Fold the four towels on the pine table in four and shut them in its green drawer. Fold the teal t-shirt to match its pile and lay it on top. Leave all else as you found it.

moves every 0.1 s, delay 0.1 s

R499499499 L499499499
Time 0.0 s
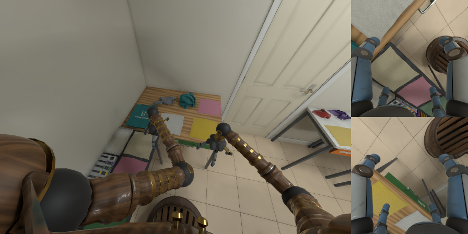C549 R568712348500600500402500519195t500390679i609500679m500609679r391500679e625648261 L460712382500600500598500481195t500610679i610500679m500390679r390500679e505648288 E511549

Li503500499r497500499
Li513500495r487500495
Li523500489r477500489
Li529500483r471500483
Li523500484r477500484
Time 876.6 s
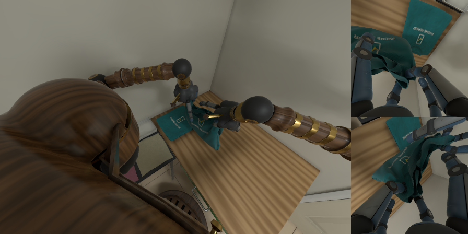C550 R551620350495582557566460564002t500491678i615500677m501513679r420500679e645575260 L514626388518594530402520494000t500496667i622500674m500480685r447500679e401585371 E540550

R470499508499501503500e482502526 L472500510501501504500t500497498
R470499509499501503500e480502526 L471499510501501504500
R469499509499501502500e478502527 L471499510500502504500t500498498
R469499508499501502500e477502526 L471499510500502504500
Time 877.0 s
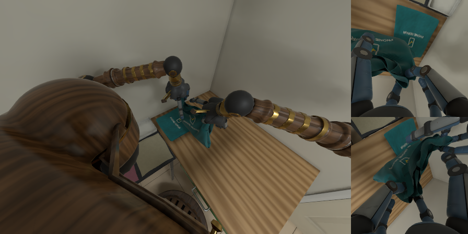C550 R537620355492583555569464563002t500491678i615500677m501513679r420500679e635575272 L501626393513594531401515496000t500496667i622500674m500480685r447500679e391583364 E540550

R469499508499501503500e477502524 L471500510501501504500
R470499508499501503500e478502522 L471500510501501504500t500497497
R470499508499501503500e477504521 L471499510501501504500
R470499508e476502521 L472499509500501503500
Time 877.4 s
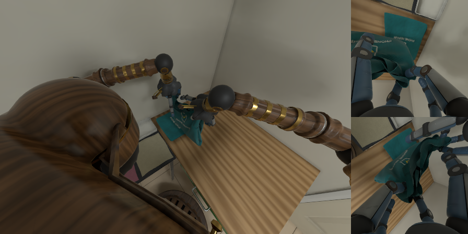C550 R524620359490584553571469563002t500491678i615500677m501513679r420500679e626576282 L488627398508595531400509499000t500497667i622500674m500480685r447500679e382581357 E540550

R469499509500501502500e476503520 L472499509500502503500t500496497
R469499509499501503500e475504519 L471499510501502504500t500496496
R469499508499501503500e475502518 L470499510501501504500
R470500508499501503500e475501517 L471500510501501504500t500496496
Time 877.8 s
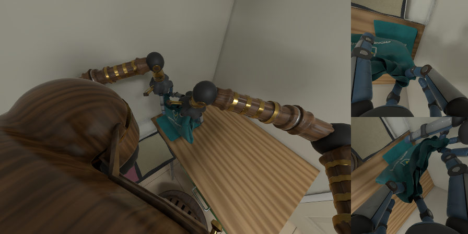C550 R510621364488585552573472562002t500491678i615500677m501513679r420500679e615576291 L476627403505595531400504501000t500496666i622500674m500480685r447500679e375579350 E540550

R470499508499501503500e475501516 L472499510501501504500
R469499508499501503500e473501516 L471499510501501504500t500496498
R469499508499501503500 L471499509500502504500t500497498
R471499508 L472500509500502503500t500497499
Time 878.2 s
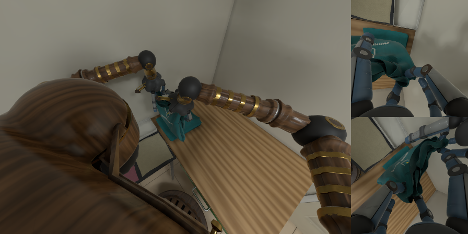C550 R496621369485585550575477561002t500491678i615500677m501513679r420500679e603576298 L463627409500595531400499504000t500496666i622500674m500480685r447500679e370577343 E540550

R476499506500500502500 L477500507501501503500t500497498
R483499503500501502500 L485499504t500497497
R492499501 L493498501t500498498
hold
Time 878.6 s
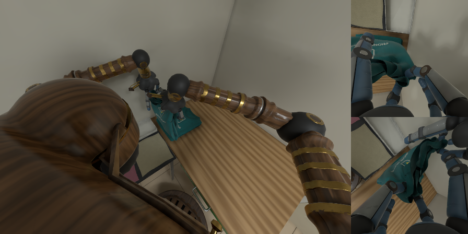C550 R489621371484586549577479561002t500491678i615500677m501513679r420500679e597577301 L456627411498595532400496505000t500496667i622500674m500480685r447500679e367577339 E540550

Lt500497497
hold
hold
Lt500496497
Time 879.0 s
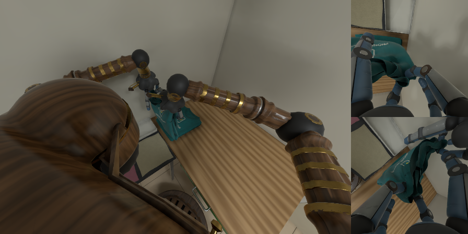C550 R489621371484585550576479561002t500491678i615500677m501513679r420500679e596577301 L456627411498595532400496505000t500496666i622500674m500480685r447500679e367577339 E540550

R500498497 L500498498t500496496
hold
R501498497 Lt500496496
hold
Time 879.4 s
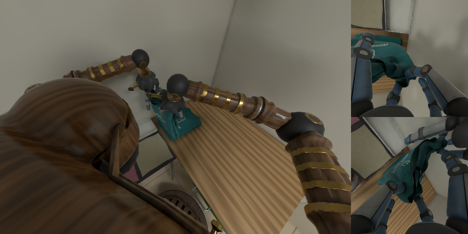C550 R489620371484585550576479561002t500491678i615500677m501513679r420500679e597577301 L456627411498595532400496505000t500496665i622500674m500480685r447500679e367576339 E540550

Lt500496498
Lt500497498
Lt500497499
Lt500498499
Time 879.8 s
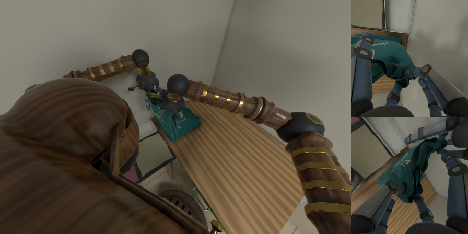C550 R489620371484585550576479561002t500491678i615500677m501513679r420500679e597577301 L456627411498595532400496505000t500495666i622500674m500480685r447500679e367576339 E540550

hold
Lt500497497
Lt500498498
R500500498
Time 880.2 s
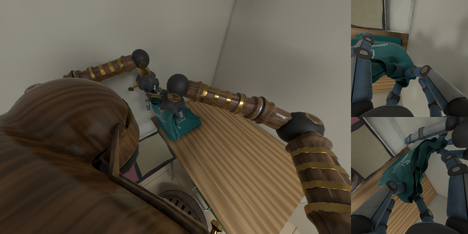C550 R489620371484585550576479561002t500491678i615500677m501513679r420500679e597577301 L456627411498595532400496505000t500496666i622500674m500480685r447500679e367576339 E540550

R500503498499500501500e499502500 L500499498499501501500t500497497
R499507497499500502500e501504499 L499500497
R499511497499500502500 L499500497499500502500
R498513496498500503500 L498501496499500503500
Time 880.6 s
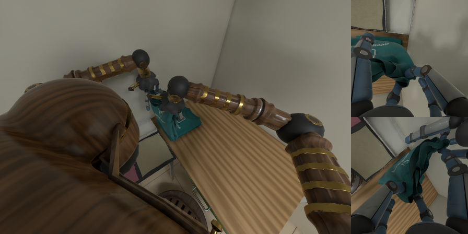C550 R488624370482586548577481561002t500491678i615500677m501513679r420500679e597579300 L455628411496595531400494506000t500496666i622500674m500480685r447500679e367576340 E540550

R498514496498500503500 L498501497498500503500t500496497
R498515496498500503500 L498501497498500503500t500496496e504494506
R498515496498500503500 L498501496498500503500e504493506
R498514496 L498501496498500503500t500497497
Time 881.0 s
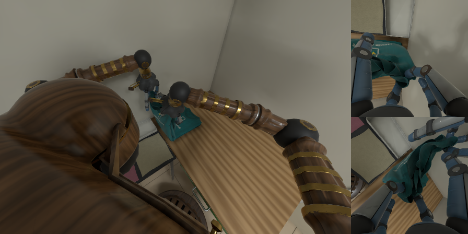C550 R487631369478586546578487562002t500491678i615500677m501513679r420500679e598586299 L454629410492596528401490506000t500495665i622500674m500480685r447500679e368574341 E540550

R498511496499500502500 L498501497
R499506497 L499500497499500501500t500497498
R500503498 Lt500497499
L501498498500500501500t500498500
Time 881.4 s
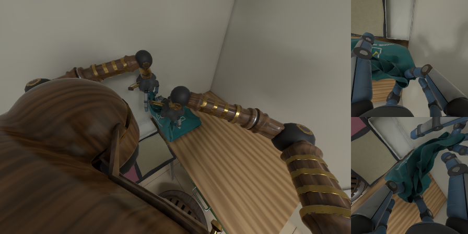C550 R486635369477586545578489562002t500491678i615500677m501513679r420500679e598589298 L453630409490596526401488506000t500495666i622500674m500480685r447500679e369573342 E540550

Lt500498499
Lt500498498
hold
hold
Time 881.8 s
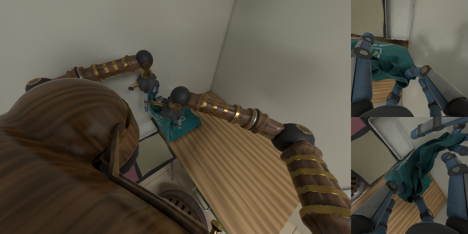C550 R486635369477586545578489562002t500491678i615500677m501513679r420500679e598589298 L454630409490596526401488506000t500495666i622500674m500480685r447500679e369572343 E540550

hold
Lt500497497
hold
hold
Lt500497497
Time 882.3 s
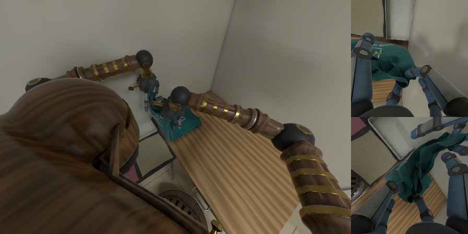C550 R486635369477586545578489562002t500491678i615500677m501513679r420500679e598589298 L454630409490596526401488506000t500495666i622500674m500480685r447500679e369572343 E540550

hold
Lt500496497
hold
R500501498499500501500 L498500497t500497498
R500504498499500502500e501502499 L495501495500500501500
R501509499499500502500 L494504494499500502500t500498499
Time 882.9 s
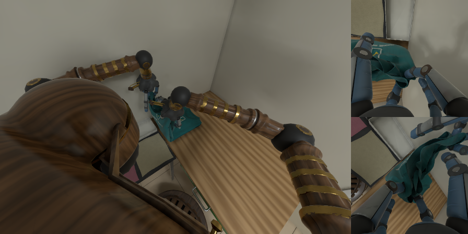C550 R486636369476587544578491562002t500491678i615500677m501513679r420500679e599589297 L452630409489596526401487506000t500495666i622500674m500480685r447500679e368573342 E540550

R502512500499499502500 L495507495498500503500
R504514502498499503500 L499510497498500503500
R505514503498500503500 L503511500498500502500t500497497
R506512502499500502500 L506511503499500502500t500498498
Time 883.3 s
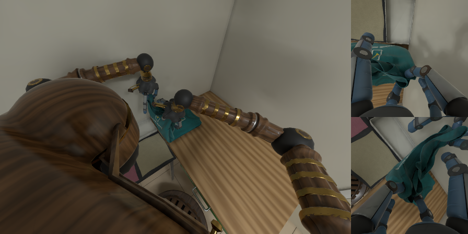C550 R487642370472587541578495562002t500491678i615500677m501513679r420500679e600594295 L452635408486596523402484507000t500495666i622500674m500480685r447500679e370574343 E540550

R508511502499500502500 L508510505499499502500
R509509504499500502500e504503497 L511508505499499502500t500497497
R509507505e504503497 L513507506
R510506504499500501500e503504497 L513507507499501501500
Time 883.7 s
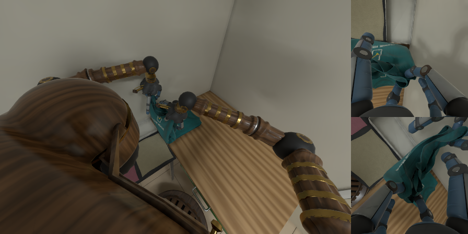C550 R491647372470587540578498563002t500491678i615500677m501513679r420500679e602597293 L456639411483596521402481506000t500496666i622500674m500480685r447500679e375575349 E540550

R510506504499500502500e503505497 L512506507499501501500
R510505505 L513505507500500502500t500496497
R510506505499500501500 L513506507t500496496
R509506504499500501500 L513506507500500501500t500496497
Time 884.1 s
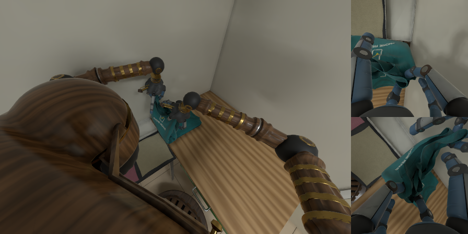C550 R495650375469587539578500563002t500491678i615500677m501513679r420500679e605599291 L461642415481596520402479507000t500495666i622500674m500480685r447500679e381576356 E540550

R509506504499500502500 L512507506499500501500t500497497e515501514
R509507505 L511508506499500501500t500497498
R510508505499501501500 L512508506499500502500
R508508503499500502500 L512509507t500498499
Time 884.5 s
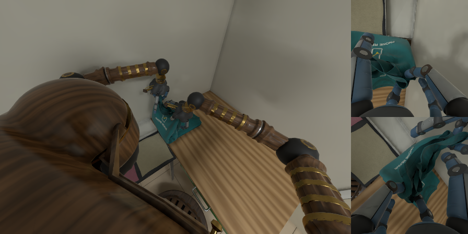C550 R499653378467587538578503562002t500491678i615500677m501513679r420500679e606601289 L466646418479596518403477507000t500495666i622500674m500480685r447500679e387577361 E540550

R508508504 L511509506500500501500
R509508504499500501500e501502498 L511509505500500501500
R509508503499500501500e501502498 L511509506499500502500t500497497
R509508504500500502500e502504497 L511510506
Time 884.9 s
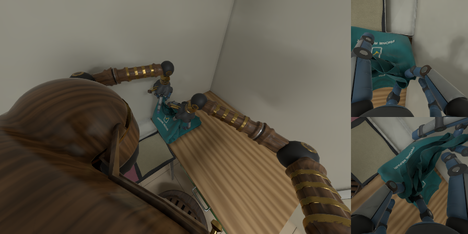C550 R503658380465586536578505563002t500491678i615500677m501513679r420500679e607603288 L471651422477596517403475507000t500495666i622500674m500480685r447500679e393579366 E540550

R509508504499501502500e500506498 L511510506500501501500
R508507504e499505498 L511509506500501501500
R508508504499500501500e499505498 L511509506499500501500
R508508504499500502500e500505498 L511509506499500501500
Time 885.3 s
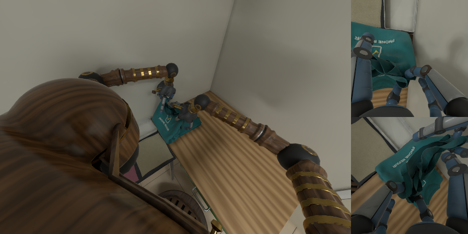C550 R506662382463586535578508562002t500491678i615500677m501513679r420500679e608606286 L476656425475596515404474508000t500495666i622500674m500480685r447500679e399581370 E540550

R508508504 L511510506500500502500t500496497
R509508503499500501500 L512509506500500502500
R509508503 L512509505
R508506503500500501500 L509507504500500501500
